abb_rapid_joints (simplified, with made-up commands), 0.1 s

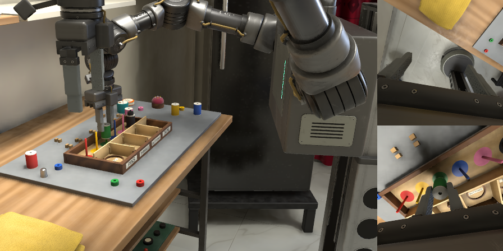R joints 106 5 -122 67 -68 26 3, 629 -128 84, 0 0 -100, -52 -85 0, 28. L joints -29 147 36 88 -82 47 125, 499 405 352, 0 0 -100, 0 -100 0, 110. Torso joints 635. Camera 284 1044 549, 7 -93 -36, -100 -8 2
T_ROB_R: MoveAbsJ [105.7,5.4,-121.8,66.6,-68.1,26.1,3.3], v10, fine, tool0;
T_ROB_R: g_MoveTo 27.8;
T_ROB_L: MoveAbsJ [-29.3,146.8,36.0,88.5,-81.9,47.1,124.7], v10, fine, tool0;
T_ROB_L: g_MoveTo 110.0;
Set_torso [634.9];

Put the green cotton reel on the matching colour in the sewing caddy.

T_ROB_R: MoveAbsJ [103.4,5.4,-122.0,66.5,-66.7,24.0,3.7], v200, fine, tool0;
T_ROB_R: g_MoveTo 0.0;
T_ROB_L: MoveAbsJ [-29.2,146.7,36.0,88.6,-81.9,47.0,124.7], v10, fine, tool0;
